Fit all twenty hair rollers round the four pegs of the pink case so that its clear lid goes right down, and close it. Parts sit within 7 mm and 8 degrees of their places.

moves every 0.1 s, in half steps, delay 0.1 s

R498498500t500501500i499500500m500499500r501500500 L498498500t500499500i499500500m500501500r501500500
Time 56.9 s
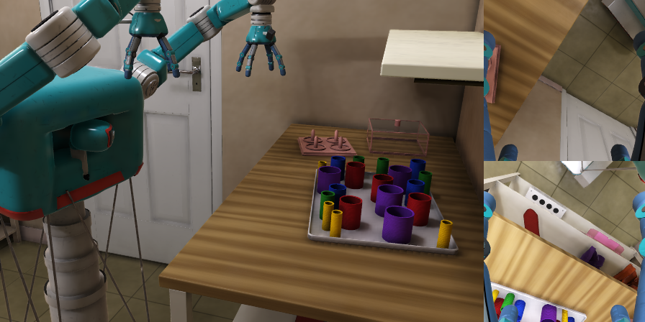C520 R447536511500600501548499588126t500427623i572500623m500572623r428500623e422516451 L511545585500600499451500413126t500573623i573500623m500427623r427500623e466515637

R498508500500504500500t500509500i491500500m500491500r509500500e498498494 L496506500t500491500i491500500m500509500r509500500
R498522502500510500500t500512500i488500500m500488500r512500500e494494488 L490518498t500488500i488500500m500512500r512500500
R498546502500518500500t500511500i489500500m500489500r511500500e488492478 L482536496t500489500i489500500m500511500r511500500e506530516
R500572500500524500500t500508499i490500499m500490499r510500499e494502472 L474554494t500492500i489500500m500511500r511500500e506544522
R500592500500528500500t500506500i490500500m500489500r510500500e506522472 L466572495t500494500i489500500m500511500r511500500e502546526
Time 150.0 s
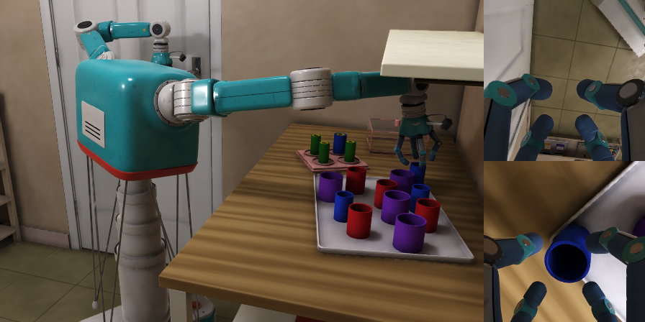C520 R618600540524597500403523510047t500470623i530500623m500530623r470500623e538546510 L417577708500600500560500420031t500523623i522500623m500478623r478500623e345530711

R500524500t500504500i496500500m500496500r504500500
R498508500500500498500t500503499i495500499m500496499r504500499
R498496498t500502500i498500500m500498500r502500500
R498480498t500502500i496500499m500496499r503500499
R498464500t500505498i491500497m500491497r508500497
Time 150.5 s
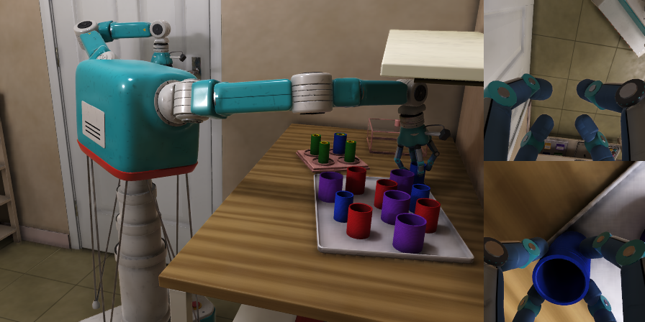C520 R618605540524597500403524510039t500474623i526500623m500526623r474500623e539548509 L417577708500600500560500420031t500523623i522500623m500478623r478500623e345530711

R498448500t500508497i487500495m500487495r512500496
R496440500
R482454506t500505498i490500496m500491496r508500497
R462474517t500504499i493500497m500493498r506500498
R436488529500500502500
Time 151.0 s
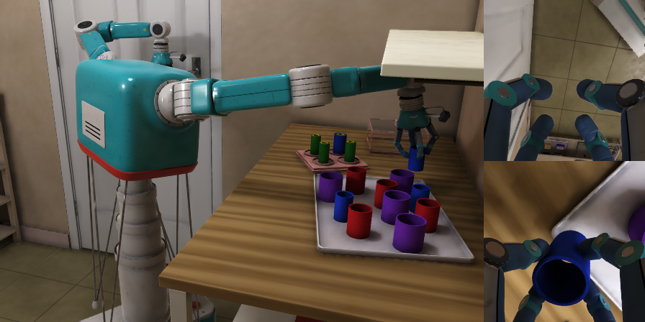C520 R615593541524597500403524510036t500475622i524500622m500525622r476500622e538544509 L417577708500600500560500420031t500523623i522500623m500478623r478500623e345530711

R415494539i492500497r507500498
R403498546m500492497
R401494548t500506498i490500497m500490497r508500497
R413476549500500502500i489500496m500489496r510500496
R427456551t500507497r511500496
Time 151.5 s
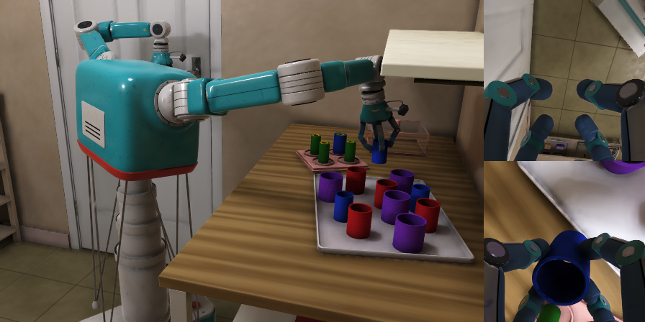C520 R592591552524597501403524510036t500475622i524500622m500525622r475500622e531539498 L417577708500600500560500420031t500523623i522500623m500478623r478500623e345530711

R435452561500500504500t500506498i491500497m500491497r508500497
R439462571t500504498i493500497m500493497r506500498e512484528
R441478583e521486542
R439490591
R440498595500500502500i492500498r507500498
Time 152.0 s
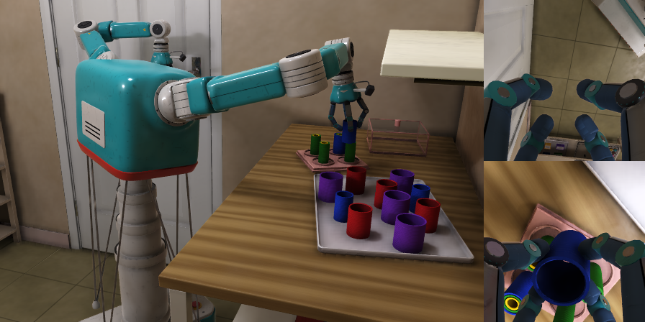C520 R574582571522597500403522510036t500475622i524500622m500525622r476500622e532536502 L417577708500600500560500420031t500523623i522500623m500478623r478500623e345530711

R440500593t500506498i491500497m500491497r508500497
R443500587i489500496m500489496r510500496
R449504577t500507498
R461506559
R475504538e507496534
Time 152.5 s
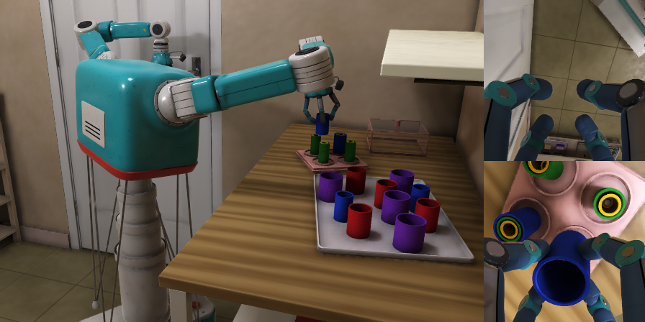C520 R560583592521598500403521510036t500475622i524500622m500525622r476500622e539536520 L417577708500600500560500420031t500523623i522500623m500478623r478500623e345530711

R488500518
R496500504500500502500
Rt500504499i493500498m500493498r506500499
hold
hold
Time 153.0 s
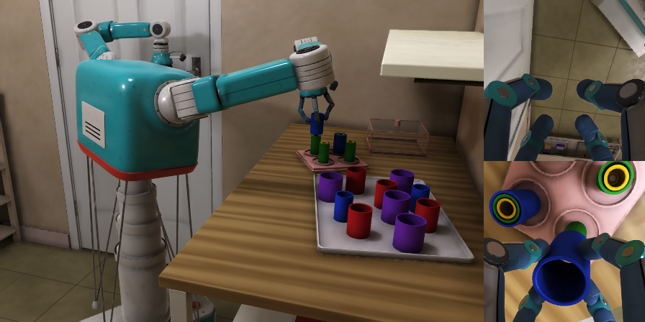C520 R557585597521598500403520510036t500475622i524500622m500525622r475500622e540535524 L417577708500600500560500420031t500523623i522500623m500478623r478500623e345531711

R498502500
R496510500
R496520500
R498530500
R500550500
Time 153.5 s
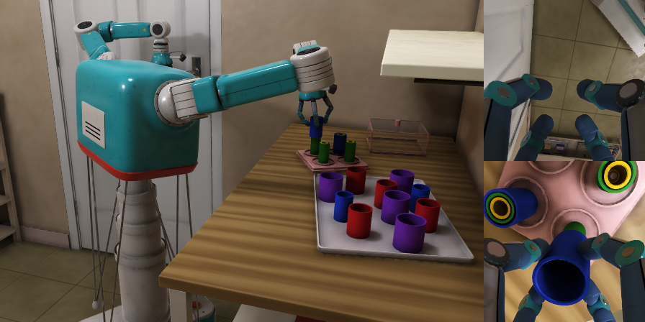C520 R556587598521598500403520510036t500475623i524500623m500525622r475500623e541536524 L417577708500600500560500420031t500523623i522500623m500478623r478500623e345531711

R500564498
R498558498
R498540500
R498520500
hold
